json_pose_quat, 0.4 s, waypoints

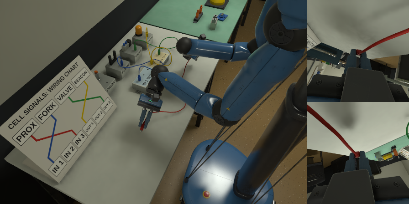R 363 -311 74, -14 -71 -69, 91 -36 19, 12. L 443 220 71, 5 72 -69, -98 -11 -19, 12. Base. Camera 182 736 886, 25 -60 -76, -93 -37 -1
{"right": {"position": [0.363, -0.311, 0.074], "rotation": [0.288, 0.782, 0.485, -0.265], "gripper": 0.012}, "left": {"position": [0.443, 0.220, 0.071], "rotation": [0.321, -0.710, 0.583, 0.228], "gripper": 0.012}, "base": [0.000, 0.000, 0.000]}

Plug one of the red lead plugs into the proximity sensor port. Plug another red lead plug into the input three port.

{"right": {"position": [0.418, -0.262, 0.101], "rotation": [0.225, 0.894, 0.366, -0.130], "gripper": 0.000}, "left": {"position": [0.492, 0.186, 0.093], "rotation": [0.237, -0.832, 0.492, 0.099], "gripper": 0.000}}
